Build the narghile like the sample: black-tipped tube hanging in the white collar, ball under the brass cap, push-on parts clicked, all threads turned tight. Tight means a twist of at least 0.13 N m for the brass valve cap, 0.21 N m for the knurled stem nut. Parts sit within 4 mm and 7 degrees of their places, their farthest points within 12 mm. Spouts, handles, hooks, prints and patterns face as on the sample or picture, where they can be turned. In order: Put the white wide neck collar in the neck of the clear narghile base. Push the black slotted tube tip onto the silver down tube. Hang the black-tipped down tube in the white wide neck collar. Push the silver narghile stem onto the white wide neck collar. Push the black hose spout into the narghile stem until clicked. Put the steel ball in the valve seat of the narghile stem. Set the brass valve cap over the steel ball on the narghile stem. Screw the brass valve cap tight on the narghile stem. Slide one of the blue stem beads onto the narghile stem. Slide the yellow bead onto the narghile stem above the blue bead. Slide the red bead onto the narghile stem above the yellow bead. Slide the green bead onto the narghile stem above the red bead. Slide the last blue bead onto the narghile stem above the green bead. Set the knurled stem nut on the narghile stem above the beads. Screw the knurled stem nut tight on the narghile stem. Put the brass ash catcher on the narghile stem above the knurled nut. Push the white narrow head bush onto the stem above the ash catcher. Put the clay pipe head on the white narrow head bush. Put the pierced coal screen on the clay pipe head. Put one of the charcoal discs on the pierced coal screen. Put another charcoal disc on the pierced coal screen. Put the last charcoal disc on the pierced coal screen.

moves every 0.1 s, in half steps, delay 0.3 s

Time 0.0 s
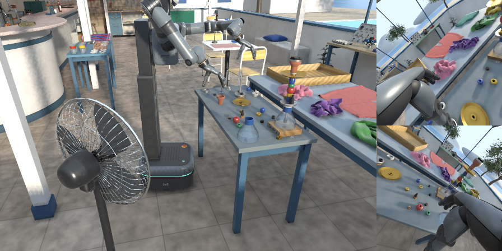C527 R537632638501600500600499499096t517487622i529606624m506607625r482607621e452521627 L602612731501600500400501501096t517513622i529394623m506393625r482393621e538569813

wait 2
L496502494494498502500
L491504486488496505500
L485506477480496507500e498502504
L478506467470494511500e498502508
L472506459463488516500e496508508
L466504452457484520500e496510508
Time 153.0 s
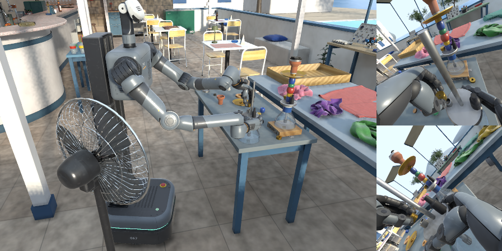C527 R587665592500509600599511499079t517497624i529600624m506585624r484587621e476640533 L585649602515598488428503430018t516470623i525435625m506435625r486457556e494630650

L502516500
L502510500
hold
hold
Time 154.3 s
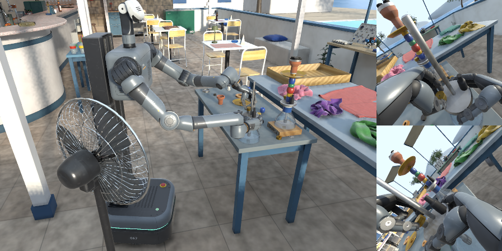C527 R587665592500509600599511499079t517497624i529600624m506585624r484587621e476641533 L585654601505598483401503489018t516470624i525435624m506435625r486457556e493629667

Lt500501500i500499500m500499500
Lt499501500i500499500
Lt499501500i500498500m500498500
Lt499502500i500498500m500498500
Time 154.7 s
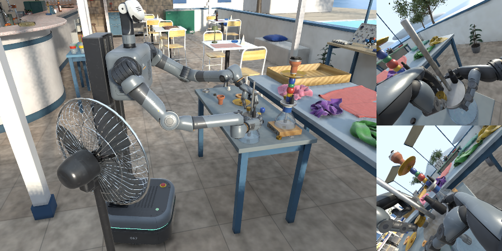C527 R587665592500509600599511499079t517497624i529600624m506585624r484587621e476641533 L585654601497598483406503534019t517471624i525435624m506435625r486457556e494625673

Lt500506500i500495500m500494500r500501502
Lt500506500m500495500r500501505
Rt497518502i499478502 Lt500504500i500498500m500497500r500502507
Lt500501500r500502506
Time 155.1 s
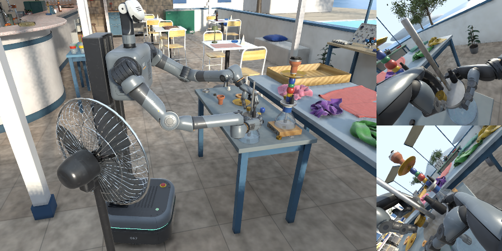C527 R587665592500509600599511499079t517497624i529600624m506585624r484587621e476641533 L585654601497598482406503535024t516473624i525432625m506433625r486457556e494626673

Lr500501505
L502502500r500500504
hold
hold
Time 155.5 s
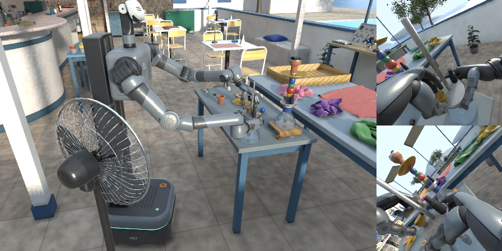C527 R587665592500509600599511499080t517496624i529600624m506585624r484587621e476641533 L585654601497598482406503535033t516478624i526429625m506428625r487460563e494626673

Rt497519502i499477502 L504502500492462506500
L504502500484420511500
L502502498488400507500
Ri499478502 L502502498496392502500t500496500i500502500m500503500e501520436
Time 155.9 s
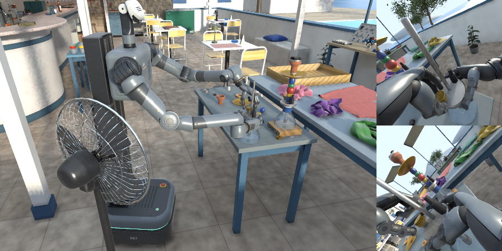C527 R588665592500509600599511499080t517496624i528600624m506585624r484587621e476641533 L585654601497598482406503535032t516478624i526429625m506429625r487460566e494626673

L500502498500394500500t500494500i499508500m500505500
L500500498502408498500i500505500m500505500
L500500498502444498500t500499500i500505500m500505500
L502502500502486500500i500504500m500505500
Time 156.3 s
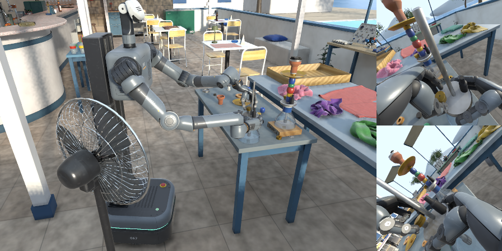C527 R588665592500509600599511499080t516496624i528600624m506585624r484587621e476641533 L586654601507597475405499467032t516477624i526429625m506429625r487460567e492631664

L504502502502536500500t501496499i500501500m500502499
L504502502500576500500t502487497i500504499m500504498r500500498e489502571
L504500502500598500500t502480495i500506498m500506497r500500497
L504500502500606500500t501479494i499508497m500508497
